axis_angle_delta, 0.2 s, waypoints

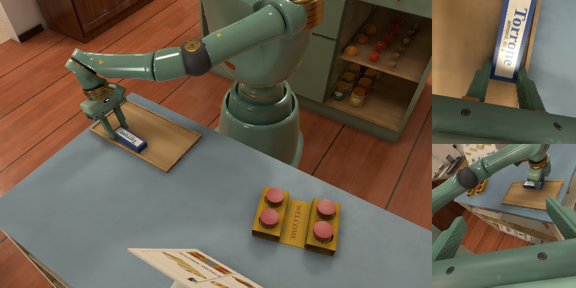R 373 -223 1094, 41 85 -34, 78 -52 -36, 110. L 614 43 807, -7 27 -96, 98 21 -1, 34. Base. Camera 836 835 1568, -39 -55 -74, -78 62 -4

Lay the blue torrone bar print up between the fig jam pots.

right position: 0.0 0.0 0.0
left position: 0.0 0.0 0.0; gripper: 2.2
base: 0.0 0.0 0.0
